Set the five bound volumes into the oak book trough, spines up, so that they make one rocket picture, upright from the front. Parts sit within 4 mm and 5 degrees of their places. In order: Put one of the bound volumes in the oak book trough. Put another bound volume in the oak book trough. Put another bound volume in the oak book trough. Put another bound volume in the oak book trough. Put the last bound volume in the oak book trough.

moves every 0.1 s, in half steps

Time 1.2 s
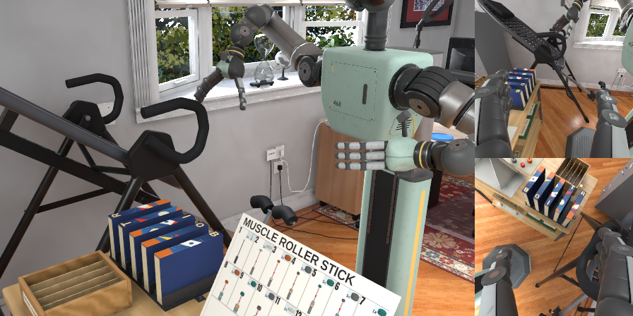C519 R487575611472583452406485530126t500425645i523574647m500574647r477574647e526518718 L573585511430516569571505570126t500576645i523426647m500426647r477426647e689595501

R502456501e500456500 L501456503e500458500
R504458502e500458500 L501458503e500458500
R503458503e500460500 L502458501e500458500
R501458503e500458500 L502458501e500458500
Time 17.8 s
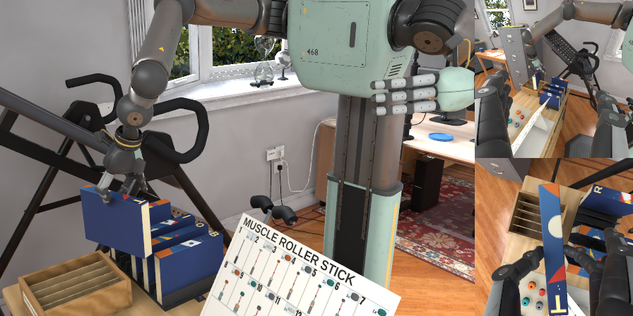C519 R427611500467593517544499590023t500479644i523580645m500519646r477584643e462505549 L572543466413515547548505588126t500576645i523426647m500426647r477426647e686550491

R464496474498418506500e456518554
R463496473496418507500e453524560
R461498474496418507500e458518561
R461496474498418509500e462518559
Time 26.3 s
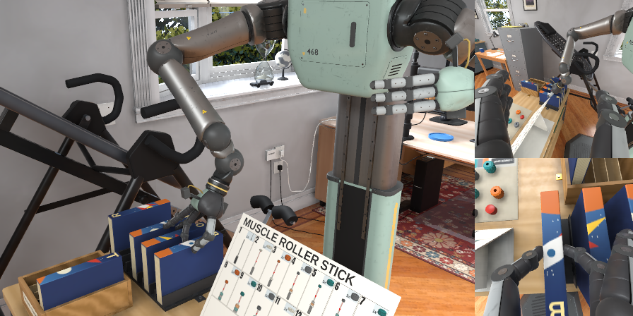C519 R470651514458584466437500578024t500478644i523594636m500519645r477600632e450540574 L572543466413516547548505588126t500576645i523426647m500426647r477426647e686550490

R502494501t500531485i500497502m500456473
R502472501i500498501r500493505
R500446500t500530485r500493505
R499416502i500502499m500456472r500493504
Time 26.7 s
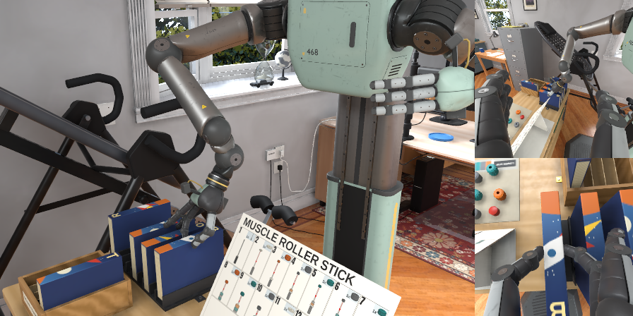C519 R471646514458584466437500578023t500479644i523586642m500519646r477593637e449537575 L572543466413515547548505588126t500576645i523426647m500426647r477426647e686550490

R502392504r500493504
R502384504i500503498r500493504
R499386502r500493504e491442495
R490398496r500493504e495430490
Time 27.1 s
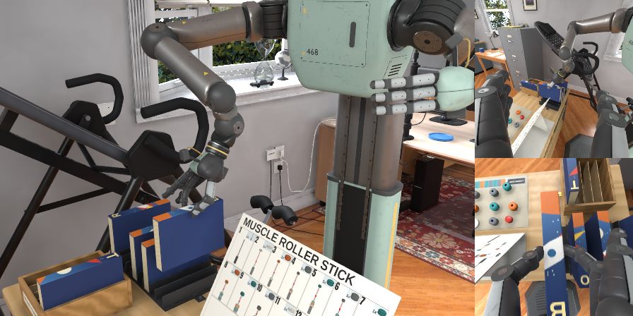C519 R471623514459584465437501578023t500479644i523587641m500519646r477584642e446527577 L572543467413515547548505588126t500576645i523426647m500426647r477426647e686550491

R477412490r500493503e495416493
R447446491e489436528
R416474493499500502500e480478572
R391490501497500503500e476502595
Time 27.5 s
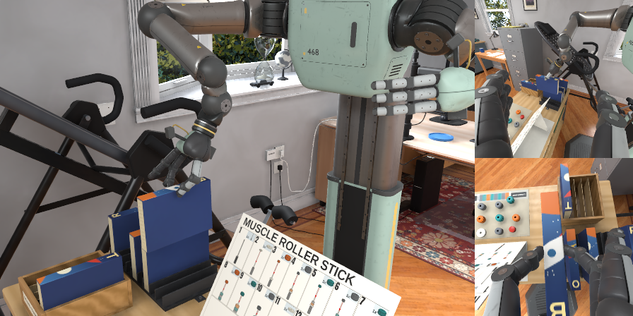C519 R460611511458584465437501578023t500479644i523586642m500519646r477577645e444515584 L572543466413515547548505588126t500576645i523426647m500426647r477426647e686550490

R378496506
R376498506496500505500
R377494502495500506500
R379494499495500506500
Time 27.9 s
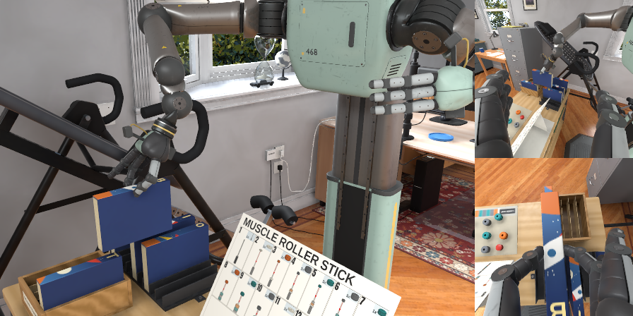C519 R434611512455582464437500578023t500479644i523586642m500519646r477577645e441516601 L571543467413516547548505588126t500576645i523426647m500426647r477426647e686550491

R380496495495500506500
R388496477496500507500
R399498461496500507500e502502467
R420504452495500506500e501506456
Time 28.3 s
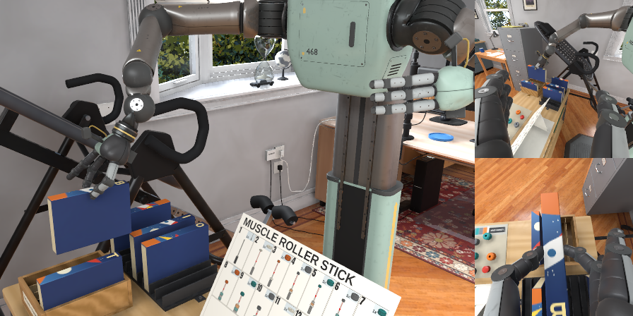C519 R409611507452579462437499578023t500479644i523586642m500519646r477577645e441517602 L571542467413516547548505588126t500576645i523426647m500426647r477426647e686550491

R444518457495500506500
R471540472496500505500
R489556488
R498562499
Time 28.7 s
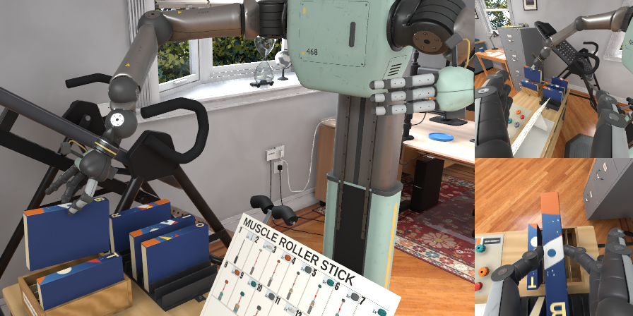C519 R400620500450577460437499578023t500479644i523586642m500519646r477577645e442522594 L572543466413516547548505588126t500576645i523426647m500426647r477426647e686550491

R502554501
R503532503499500502500
hold
hold
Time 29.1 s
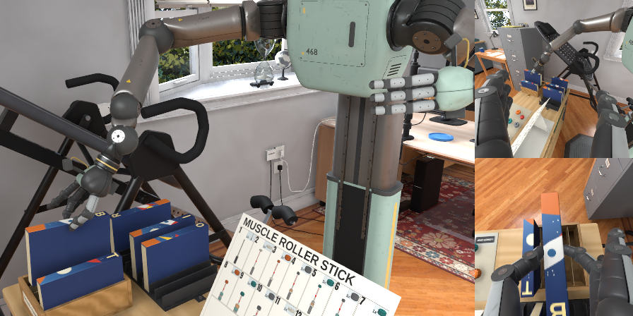C519 R400628500450577460437499578023t500479644i523586642m500519646r477577645e443527592 L571543466413516547548505588126t500576645i523426647m500426647r477426647e686550491

hold
hold
hold
R500500503
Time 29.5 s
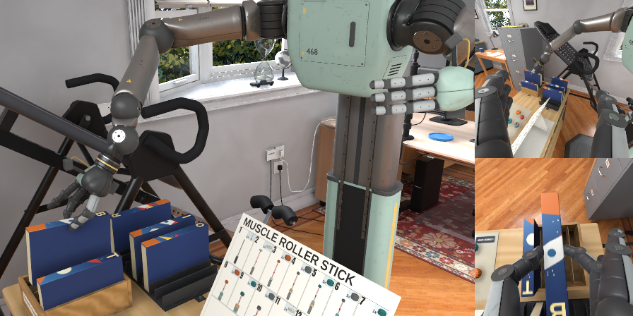C519 R400628500450576460437499578023t500479644i523586642m500519646r477577645e443527592 L572543467413516547548505588126t500576645i523426647m500426647r477426647e686550491

R502504501502502501500
R503508503
R505510504
R505512507
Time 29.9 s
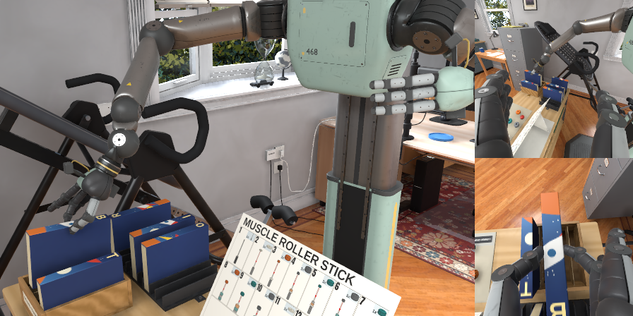C519 R400630500449577461438498578023t500479644i523586642m500519646r477577645e443528590 L572543466413516547548505588126t500576645i523426647m500426647r477426647e686550491

R506510505
R508508507
R509508508
R506508508
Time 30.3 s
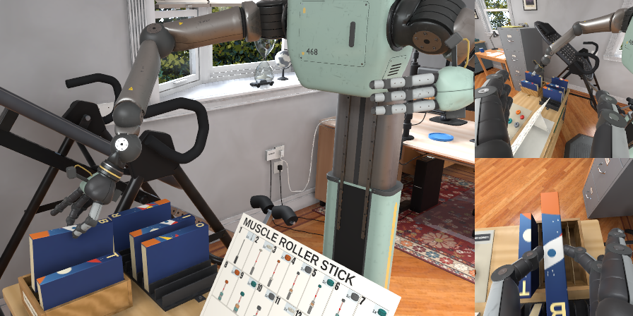C519 R401633501449577461438498578023t500479644i523586642m500519646r477577645e444530590 L572543467413516547548505588126t500576645i523426647m500426647r477426647e686550491

R503506505
hold
hold
hold
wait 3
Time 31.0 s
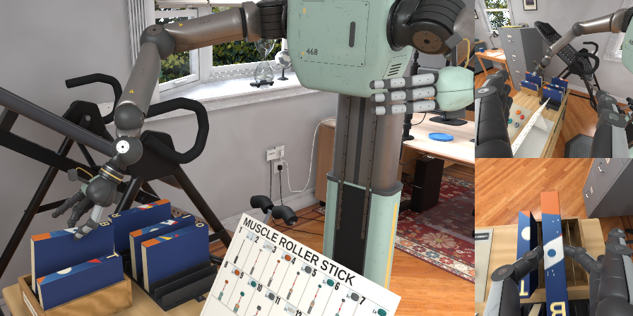C519 R401635501449577461438498578023t500479644i523586642m500519646r477577645e444530590 L572543466413516547548505588126t500576645i523426647m500426647r477426647e686550491

R502494501
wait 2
R503494503
hold
R502500504
R500508503
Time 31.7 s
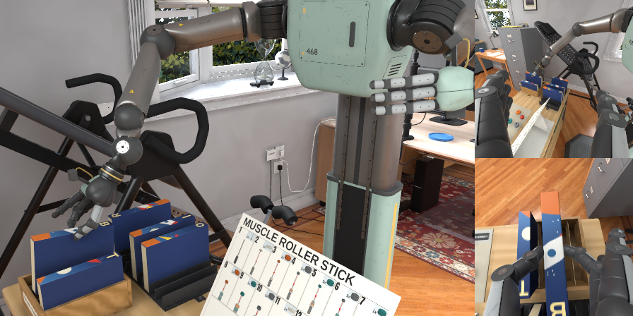C519 R401635501449577461438498578023t500479644i523586642m500519646r477577645e444530590 L572543467413516547548505588126t500576645i523426647m500426647r477426647e686550491

R498522499503500497500
R495534496505500494500
R491546492508500491500
R488552492509500489500
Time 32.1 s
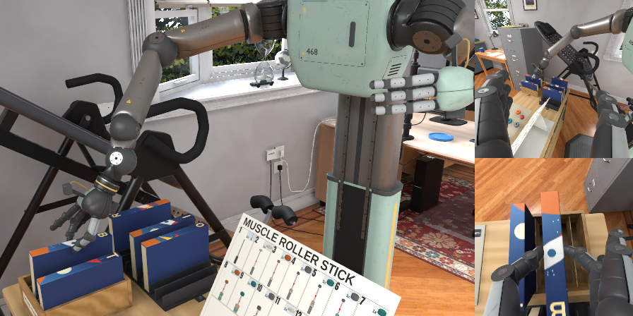C519 R400644500453581465438498578023t500479644i523586642m500519646r477577645e446535584 L572543466413516547548505588126t500576645i523426647m500426647r477426647e686550491

R492544493508500491500
R494530498505500494500t500523490i500502499m500465482
R497510500t500508498i500501500m500487496
Rt500499500m500500501
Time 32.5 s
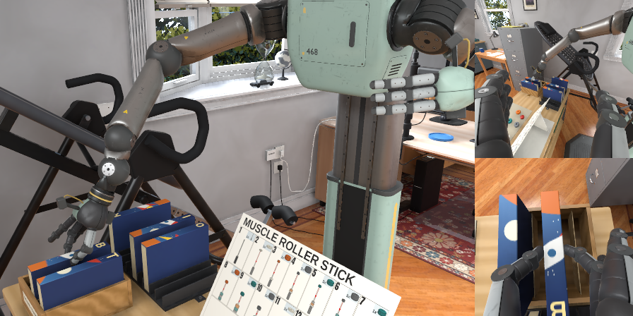C519 R398650499456584467438498578025t500478644i523587641m500520646r477577645e449540578 L572543466413516547548505588126t500576645i523426647m500426647r477426647e686550491

R500498503m500500499
Rm500500499
Rt500500499m500500499
Rt500499500i500502499m500501500r500502499
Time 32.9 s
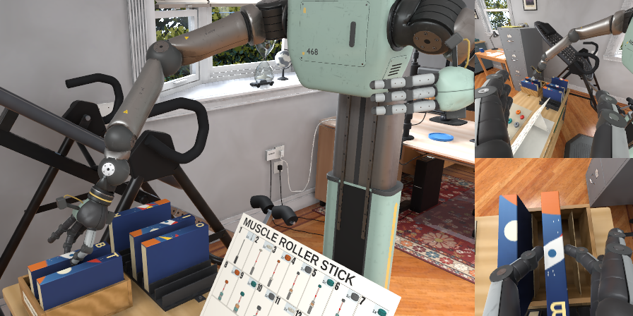C519 R398650499456584467438498578029t500476644i523586642m500522646r477577645e450540577 L572543466413516547548505588126t500576645i523426647m500426647r477426647e686550491

Rt500499500
hold
Rm500499500
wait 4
R500500503
hold
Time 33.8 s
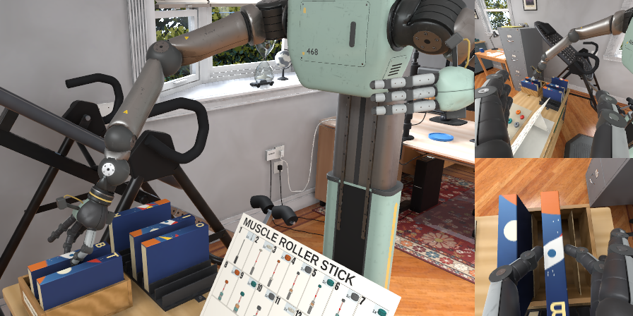C519 R398651499456584467438498578029t500476644i523588641m500522646r477579644e450540578 L572543466413516547548505588126t500576645i523426647m500426647r477426647e686550491

hold
hold
R500476503t500497500i500501499m500503500r500502499
R502452504t500495500i500508494m500505500r500512494
R505442507m500505500r500516491
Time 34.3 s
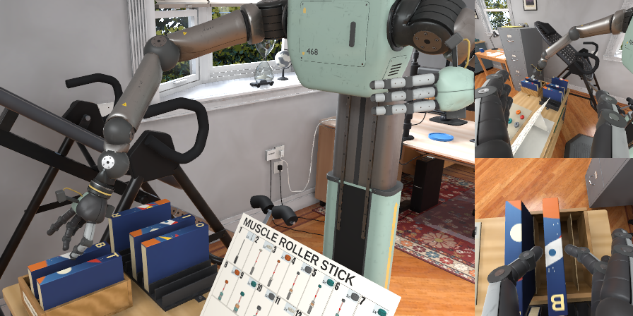C519 R398644499456584467438498578035t500473644i523591638m500526646r477586641e448537579 L572543466413515547548505588126t500576645i523426647m500426647r477426647e686550491

R514450515t500497501i500510493
R535468530t500498501i500509493m500502500r500511492
R556488548498500499500r500509493
R574498564i500504496
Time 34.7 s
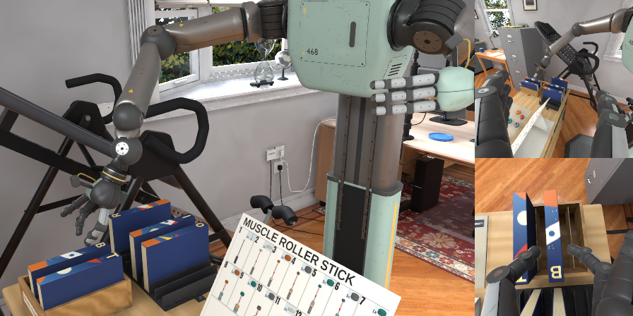C519 R408639506456584467438499578040t500470645i523601631m500528646r477599632e444531589 L572543466413515547548505588126t500576645i523426647m500426647r477426647e686550491

R585500573r500504497
R591500578498500499500i500502498r500502498e491488566
R594500578i500502498e493490563
R592500577e497496558
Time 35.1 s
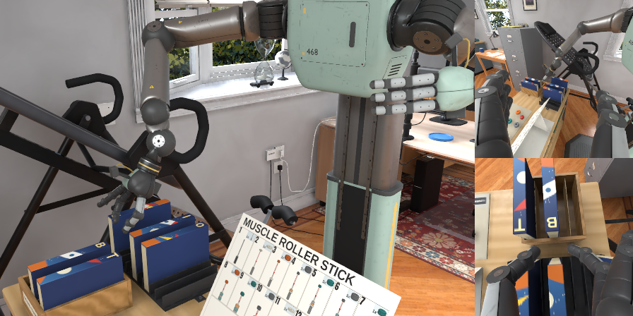C519 R427639522457583466438500578041t500470645i523599632m500528646r477602629e442529604 L572543467413515547548505588126t500576645i523426647m500426647r477426647e686550491

R591502576498498499500i500504496e501500557
R588502573i500504496e504506556
R580502566498500499500e507518562
R561502552e509518548
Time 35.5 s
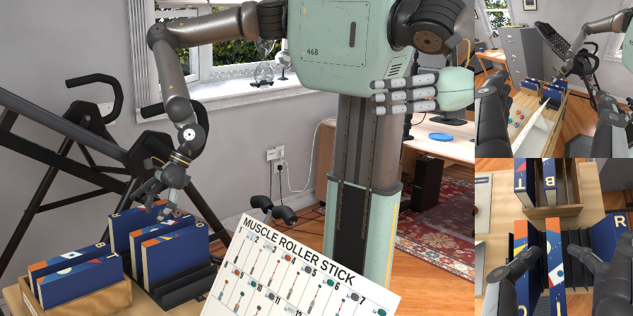C519 R445640537457584465437500578041t500470645i523599633m500528646r477602629e443530616 L572543467413515547548505588126t500576645i523426647m500426647r477426647e686550490

R541500535
R520500517
hold
hold
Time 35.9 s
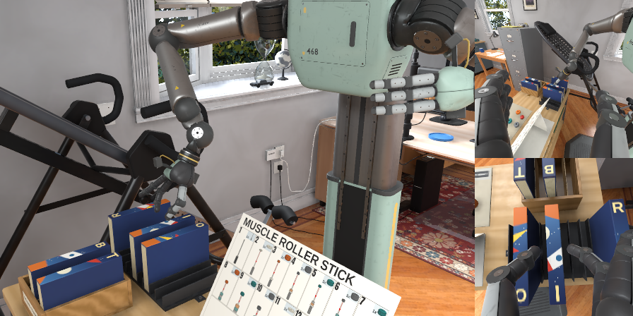C519 R449640540457584465437501578041t500470645i523599633m500528646r477602629e444531620 L572543466413516547548505588126t500576645i523426647m500426647r477426647e686550490

hold
R500510503
R500524503
R500532503
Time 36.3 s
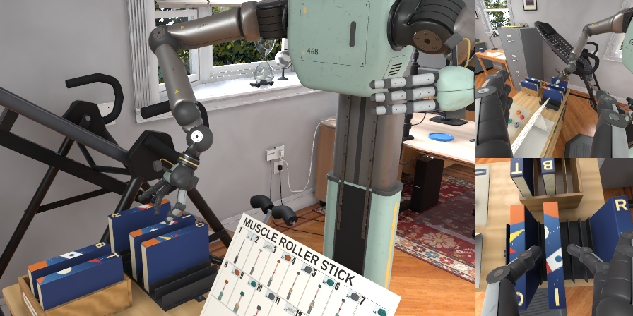C519 R449643540457584465437501578041t500470645i523599633m500528646r477602629e444533619 L572543467413516547548505588126t500576645i523426647m500426647r477426647e686550490

R500534500t500502500m500499500
R499532502t500505500m500495500
R502526501t500509500m500492500
R503516503t500510500m500490500
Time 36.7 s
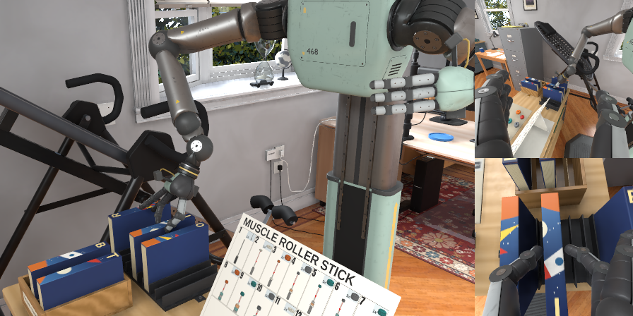C519 R449650540457584465437501578030t500475645i523599633m500523646r477602629e445536616 L572543466413516547548505588126t500576645i523426647m500426647r477426647e686550490

Rt500505499i500504497m500494499r500500501
Rt500514495i500501499m500480492r500497503
Rt500525488i500498501m500464480r500494505
Rt500531484i500494505m500457473r500494505
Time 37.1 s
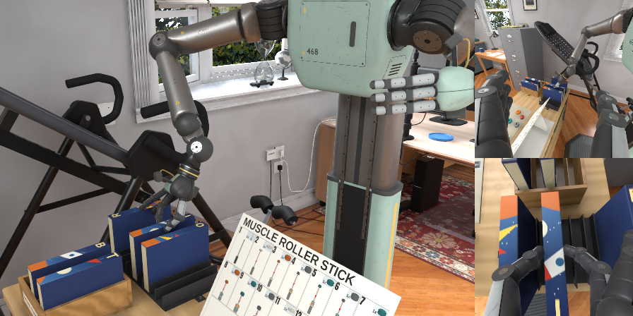C519 R449650540457584465437501578024t500479644i523598633m500520645r477599632e445537616 L572543466413516547548505588126t500576645i523426647m500426647r477426647e686550490

Ri500494505r500494505
R502494504t500531484i500494505m500456473r500494505
R503472503i500494505r500493505
R500446500r500493505
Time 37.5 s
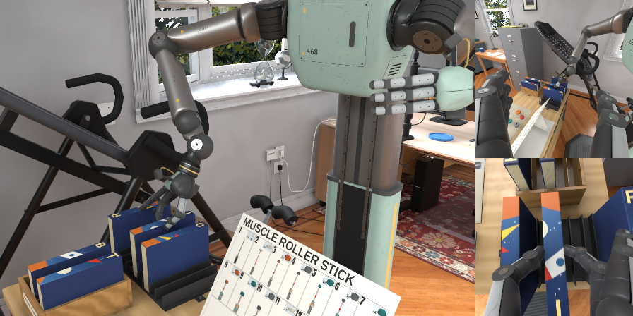C519 R449647540458584465437501578023t500479644i523591639m500520645r477591638e445536617 L571543466413516547548505588126t500576645i523426647m500426647r477426647e686550490

R500416500i500497502r500494504
R502394504i500497502r500494504
R502386501
R500388500500500500500e496450517
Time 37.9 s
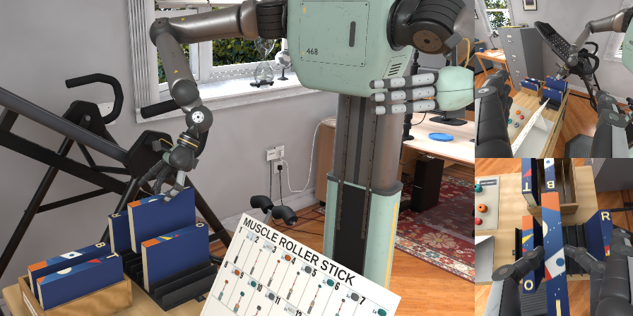C519 R449625540458584465437501578023t500479644i523588641m500520645r477585642e444527625 L572543467413516547548505588126t500576645i523426647m500426647r477426647e686550490

R494398495e495454503
R483414486r500501499e494460492
R468444467
R452470445r500500499
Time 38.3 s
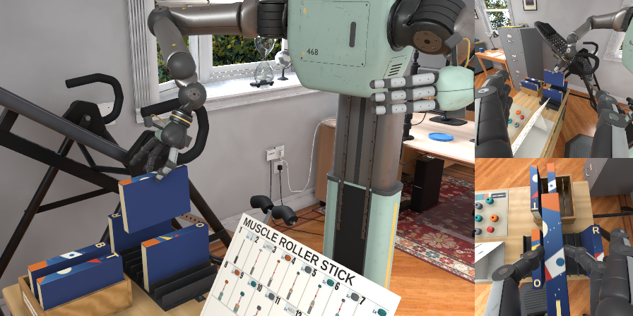C519 R444611535458584465437501578023t500479644i523587641m500520645r477585642e443519624 L572543467413516547548505588126t500576645i523426647m500426647r477426647e686550490

R439490426499500504500r500498501
R430494413498500506500r500496502
R428496409495500506500r500495502e494496431
R428494409495500506500
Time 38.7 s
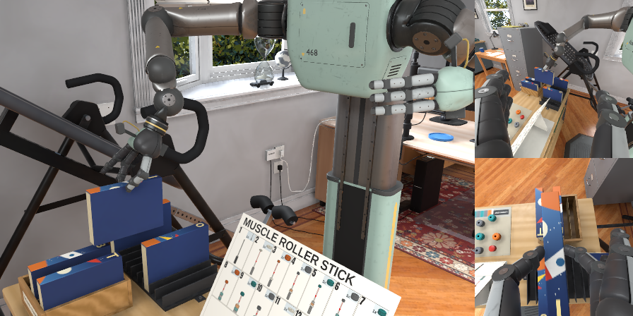C519 R428611516455582463437500578023t500479644i523587641m500520645r477580644e441518611 L571543466413516547548505588126t500576645i523426647m500426647r477426647e686550490

R424494413495500509500r500497501
R425494419495500509500
R424494429493500508500
R430494440495500506500
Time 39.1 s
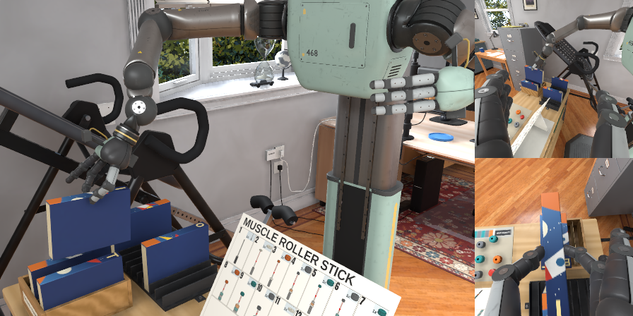C519 R412610499451578461437500578023t500479644i523587641m500520645r477579644e441520597 L572543466413516547548505588126t500576645i523426647m500426647r477426647e686551490

R447496460496500505500
R467496474496500505500
R485494490
hold
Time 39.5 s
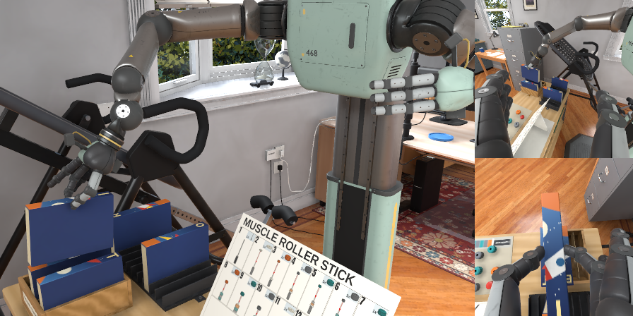C519 R405610494450577460437499578023t500479644i523587641m500520645r477579644e442521592 L572543466413516547548505588126t500576645i523426647m500426647r477426647e686551491

hold
hold
R502498501
R502502501502502501500
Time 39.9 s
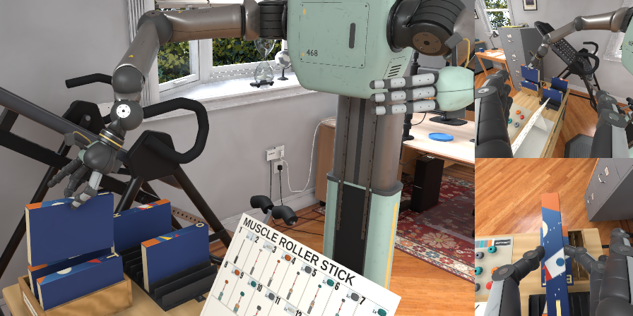C519 R405611494449576460437499578023t500479644i523587641m500520645r477579644e442521592 L572543467413516547548505588126t500576645i523426647m500426647r477426647e686551491

R503510503
R503520503
R502534504
R502546504
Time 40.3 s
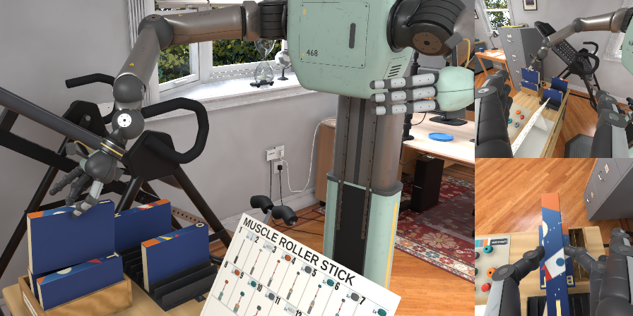C519 R405617493449577461438499578023t500479644i523587641m500520645r477579644e443524590 L572543466413516547548505588126t500576645i523426647m500426647r477426647e686551491

R500552503
R500552503
R502544504
R505536504
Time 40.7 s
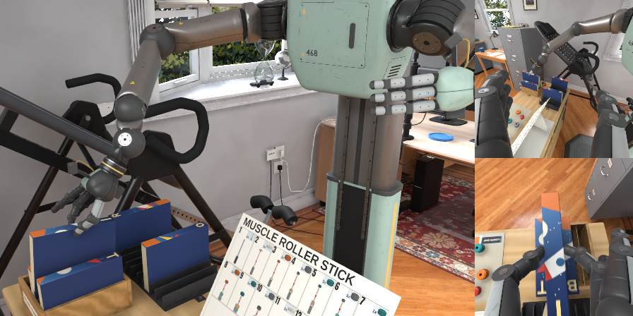C519 R405629493449577461438499578023t500479644i523587641m500520645r477579644e444530587 L571543466413516547548505588126t500576645i523426647m500426647r477426647e686551491

R506524505
R506512508
R508508509
R506508508
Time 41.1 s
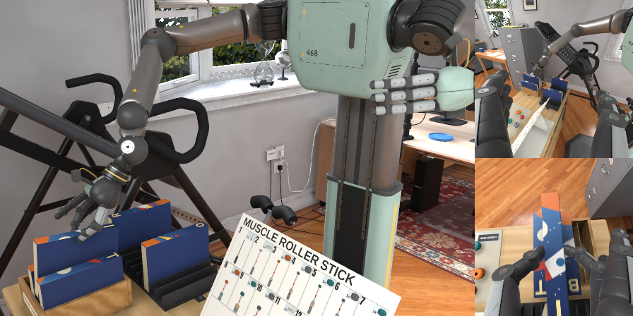C519 R406633494449577461438499578023t500479644i523587641m500520645r477579644e445532586 L572543467413516547548505588126t500576645i523426647m500426647r477426647e686551491

R506508505
R505506504
hold
hold
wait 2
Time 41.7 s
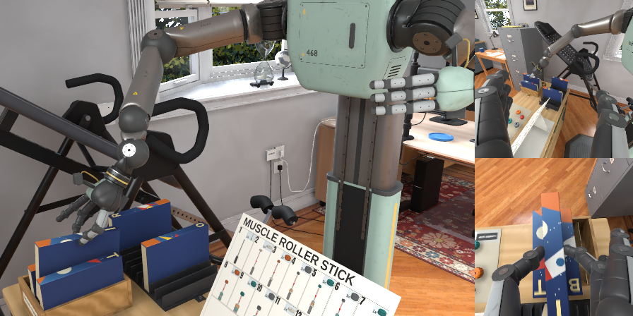C519 R407634495449577461438499578023t500479644i523587641m500520645r477579644e445533586 L572543466413516547548505588126t500576645i523426647m500426647r477426647e686551491

R503500503
R502508501
R497516500503500497500
R494522498505500494500
